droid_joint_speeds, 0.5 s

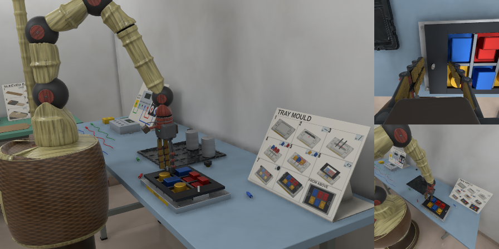R joints 19 0 54 102 6 24 -30, 426 -121 864, 1 4 -100, 10 -99 -3, 60. Torso joints 252. Base. Camera -35 -1548 1376, 35 91 -23, 92 -37 -7

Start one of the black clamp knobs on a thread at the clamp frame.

[-0.04, -0.13, -0.14, 0.05, -0.04, 0.23, 0.00, 0.59, 0.000, 0.000, 0.000, 0.000]
